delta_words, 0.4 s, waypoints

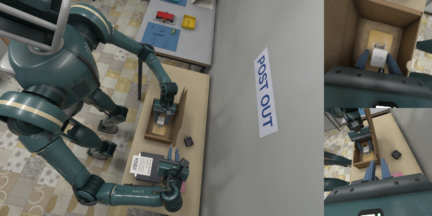R 144 702 142, 17 57 80, 98 0 -20, 17. L 106 833 330, -8 91 -42, -98 1 20, 50. Base. Camera 862, 12 89 44, 99 -13 0

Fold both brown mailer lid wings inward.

R right 8 away 38 tipaway 0 L left 2 up 74 away 2 tipnear 1 tipright 2 close 18 B500500500
